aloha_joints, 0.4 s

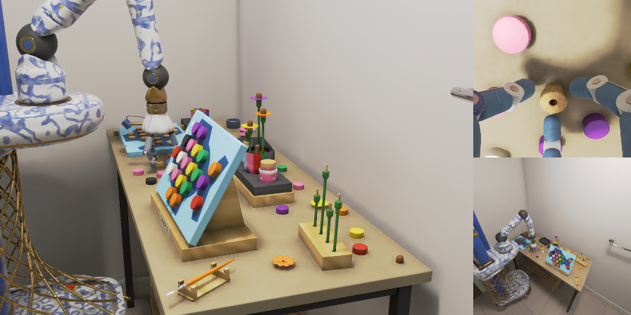R joints 26 43 1 128 -3 10 -68, 370 -143 28, -1 1 -100, 70 72 0, 38, tips 0 -27 146, 24 13 146, -23 14 147. Torso joints 571. Base. Camera 136 -1714 535, 28 91 -30, 96 -29 -1
[0.448, 0.752, 0.015, 2.228, -0.049, 0.174, -1.187, 0.27, 0.000, -0.027, 0.146, 0.024, 0.013, 0.146, -0.023, 0.014, 0.147, 0.571, 0.000, 0.000, 0.000]

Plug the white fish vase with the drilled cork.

[0.448, 0.751, 0.016, 2.229, -0.049, 0.174, -1.187, 0.17, 0.000, -0.020, 0.146, 0.017, 0.010, 0.146, -0.015, 0.009, 0.147, 0.571, 0.000, 0.000, 0.000]
